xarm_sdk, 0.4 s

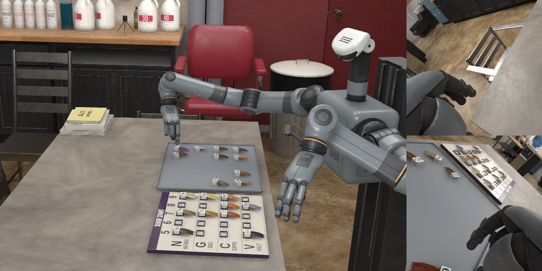R 566 -485 843, 1 4 -100, 7 100 4, 23, tips 17 19 124, 26 73 125, 6 44 74, -13 40 66. L 434 442 1003, 0 0 -100, -71 -70 0, 96, tips 17 13 122, 29 -106 123, 6 -107 125, -18 -107 121. Base. Camera 944 1599 1633, -22 -91 -34, -97 22 2
right.set_servo_cartesian([565.7, -485.4, 843.4, 177.9, 0.2, 175.8])
right.set_gripper_position(200)
right.move_thumb(16.8, 19.3, 124.2)
right.move_index(25.9, 72.9, 125.2)
right.move_middle(5.6, 43.9, 74.4)
right.move_ring(-13.1, 40.1, 66.4)
left.set_servo_cartesian([434.4, 442.5, 1002.7, 180.0, 0.1, -45.6])
left.set_gripper_position(850)
left.move_thumb(17.0, 12.7, 122.0)
left.move_index(29.1, -106.0, 123.5)
left.move_middle(5.6, -106.9, 124.6)
left.move_ring(-18.0, -107.0, 121.0)
base.move(0.0, 0.0, 0.0)

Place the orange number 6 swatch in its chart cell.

right.set_servo_cartesian([565.6, -490.0, 840.0, 177.9, 0.2, 176.5])
right.move_thumb(16.9, 19.2, 124.2)
right.move_index(26.2, 72.5, 125.2)
right.move_middle(5.6, 43.9, 74.5)
right.move_ring(-13.2, 40.0, 66.5)
left.set_servo_cartesian([434.1, 442.5, 1002.9, 180.0, 0.1, -45.6])
